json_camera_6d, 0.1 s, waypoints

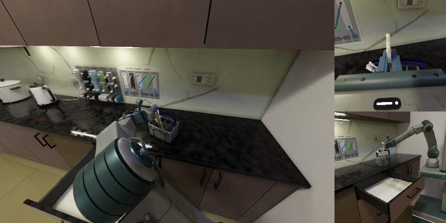R -73 -21 699, 50 -34 80, 87 20 -45, 6. Base. Camera 1469, 0 -84 -54
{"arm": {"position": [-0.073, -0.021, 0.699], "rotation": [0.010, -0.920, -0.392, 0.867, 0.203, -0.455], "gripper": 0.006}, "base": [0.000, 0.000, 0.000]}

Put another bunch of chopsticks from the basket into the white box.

{"arm": {"position": [-0.072, -0.044, 0.681], "rotation": [0.010, -0.920, -0.391, 0.867, 0.203, -0.455], "gripper": 0.000}, "base": [0.000, 0.000, 0.001]}
